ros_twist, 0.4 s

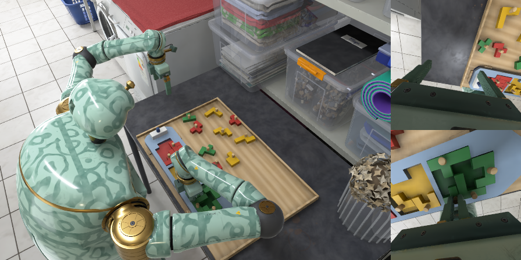R 350 -83 52, 0 0 -100, -7 -100 0, 10. L 494 383 170, 0 0 -100, -1 -100 0, 110. Base. Camera 131 -606 1014, 30 60 -74, 85 -52 -7

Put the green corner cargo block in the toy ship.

right_twist: {linear: {x: 0.000, y: -0.002, z: -0.002}, angular: {x: 0.00, y: 0.00, z: 0.00}}
right_gripper: {position: 0.025}
left_twist: {linear: {x: 0.000, y: 0.000, z: 0.000}, angular: {x: 0.00, y: 0.00, z: 0.00}}
left_gripper: {position: 0.110}
cmd_vel: {linear: {x: 0.000, y: 0.000}, angular: {z: 0.000}}
